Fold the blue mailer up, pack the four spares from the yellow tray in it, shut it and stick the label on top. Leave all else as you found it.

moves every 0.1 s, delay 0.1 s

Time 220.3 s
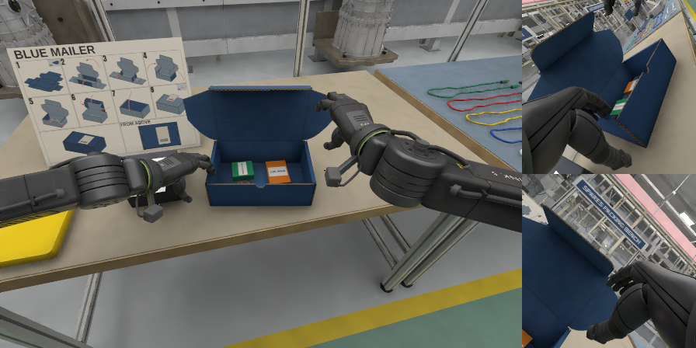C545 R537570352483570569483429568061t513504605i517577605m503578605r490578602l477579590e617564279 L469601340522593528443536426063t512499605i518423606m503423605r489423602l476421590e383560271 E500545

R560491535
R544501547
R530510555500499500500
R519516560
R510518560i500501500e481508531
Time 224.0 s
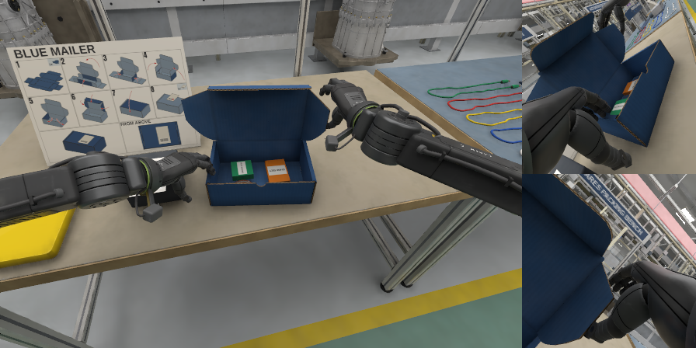C545 R543575374484571568482430569062t516502605i517578605m503578605r490578602l476579590e614567282 L469601339522594528443535426063t512499605i518423606m505423606r489423602l476421590e383559270 E500545

R523523437478476490500t497499500 L452459518502497499500m499499499
R505529433475474488500 L447459536508492496500m499496499
R491532435474474488500 L454461553514486492500m499495499e499495495
R477534447480479491500t499500500 L466465568520480490500e505503513
R464534459486486494500 L476467576524476489500
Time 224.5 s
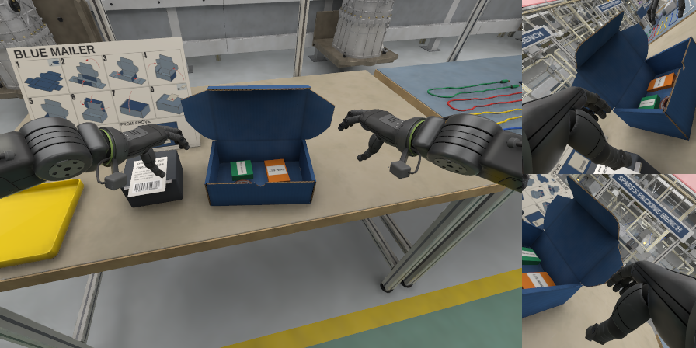C545 R552585353478588541453453574063t513501605i517578605m503578605r490578602l476579590e626555265 L454587349522591534449541424063t512499605i518423605m504424606r489423602l476421590e380554264 E500545

R457533471 L485471578525476489500
R458532479 L493474575523478489500
R469529487 L505481565518483491500
R482526492 L515488552
R492518496 L516494533
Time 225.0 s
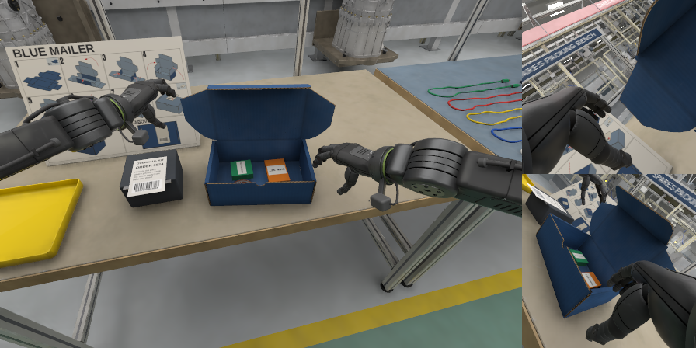C545 R538597341479594528441465573063t513501605i517578605m503578605r490578602l476579590e623557269 L448576378519575563477566429063t512499605i518423605m504423605r489423602l476421590e387560276 E500545

L512496517
L506498506
R499505499m501498501
hold
Rm502496502
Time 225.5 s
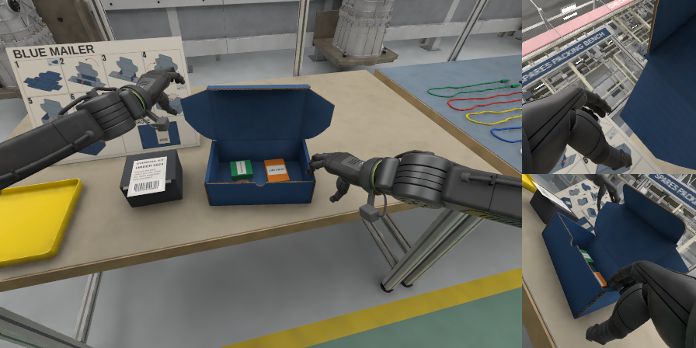C545 R536601340478593529442464573064t513501605i517578605m502580604r490578602l476579590e622560271 L452574387518571568482570431063t512499605i518423605m504423605r489423602l476421590e392564283 E500545

hold
hold
Rm502495501 L508500498501498500500
Rm502494501 L515500496
L520500495500498500500
L519500495500498500500
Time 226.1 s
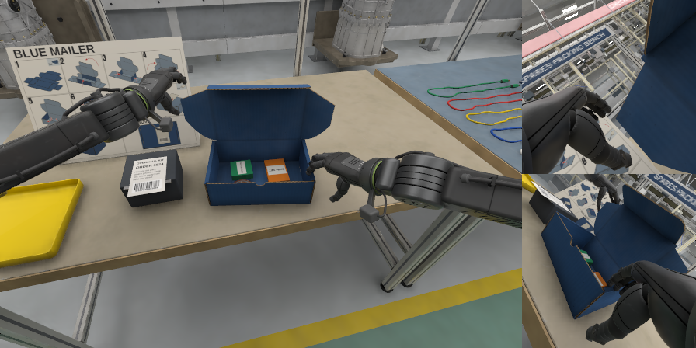C545 R536601340478593529442463573064t513501605i517578605m503580605r490578602l476579590e622560271 L454574387517571569483571432063t512499605i518423605m504423605r489423602l476421590e393565284 E500545

R499504499m502493502 L515500492
L510500488e500499500
L508500483t502500500
Rm502493501 L509500479t504500500
L511500478t505500500
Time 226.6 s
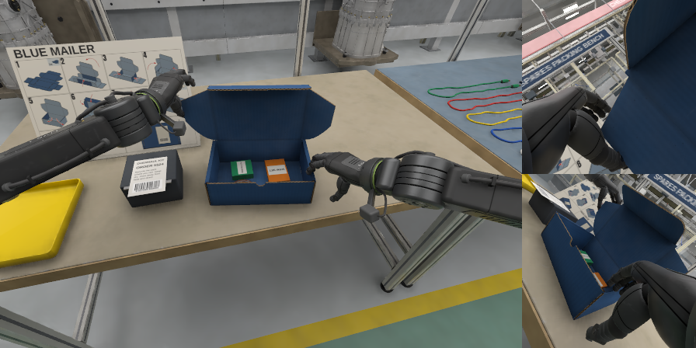C545 R536601340478593529442463573064t513501605i517578605m503579605r490578602l476579590e623560270 L459574384516571569484571431064t509499604i518423605m504423605r489423602l476421590e394566285 E500545

Rm502493501 L513500478t507500500
L515499479
Rm502493501 L516499481t508499501
L517499483t507499501
Rm502492501 L518500486500499500500
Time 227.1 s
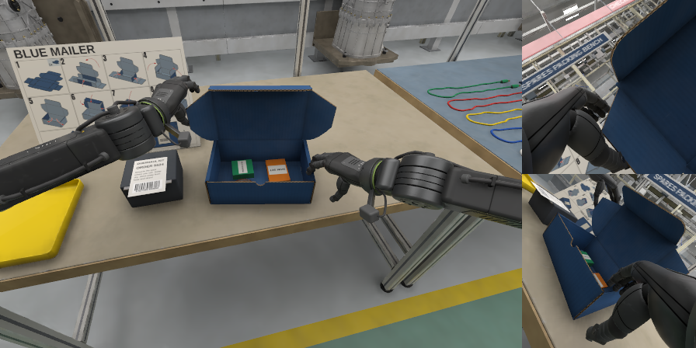C545 R536601340478593529442463573064t513501605i517578605m503579605r490578602l476579590e623560270 L463574376516570569484571431065t511500604i518423605m504423605r489423602l476421590e393566283 E500545

Rm502492500 L517501490500490500500t505498500
L514501495500483500500
Rm502491500 L502500502500491500500t503498500
R500503500498499499500 L488500510500506500500e492494493
R502492503498498499500 L476500516500512500500t501499500
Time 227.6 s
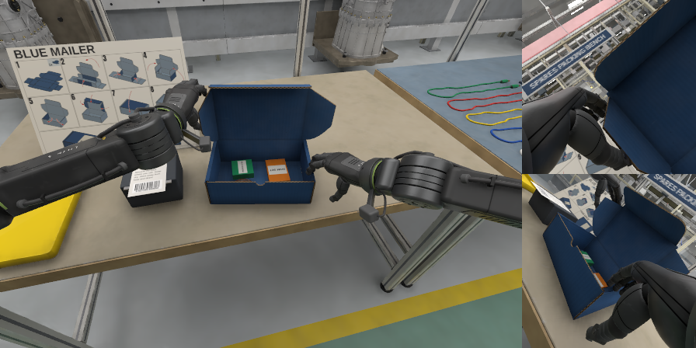C545 R536601341478593529442463573064t513501605i517578605m504579605r490578602l476579590e622560271 L468575373509571570491571430063t515498604i518423605m504423605r489423602l476421590e397569287 E500545

R508479508498497499500 L471499519
R527467515 L478498514500505499500t500499500
R546459524501500501500m499501500 L489496507t499500500
R548456538508508505500m498506500e507485486 L497495501t498501500
R539455553515515509500m498507500e500494500 L501494498t498501500
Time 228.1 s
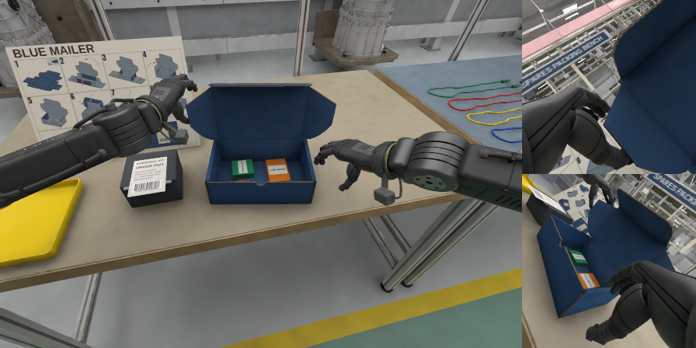C545 R542594344478594527440465572060t513501605i517578605m505571605r490578602l476579590e624555268 L461575378516571569484571431062t515498604i518423605m504423605r489423602l476421590e393566282 E500545

R522458566522522511500 L501495498t498501500
R509460573525525513500 L501496499
R495463571525525513500 L501496499
R484467563523522513500 L501496498
R471476543517516510500 L501495498
